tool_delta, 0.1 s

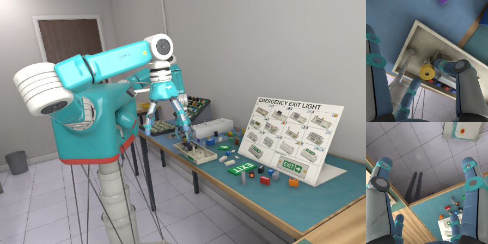R -65 175 681, 0 100 1, 69 -1 72, 126, tips 0 -73 123, 72 0 123, 0 72 123, -72 0 123. L -37 423 1307, -1 100 0, 98 0 19, 35, tips 0 24 123, 92 0 112, 0 -24 124, -95 0 109. Base. Camera 486, -3 25 97, 99 11 0

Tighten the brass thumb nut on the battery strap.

R500500500 L500500503500500500501t500499500i504500496m500500500r499500499 B500500500
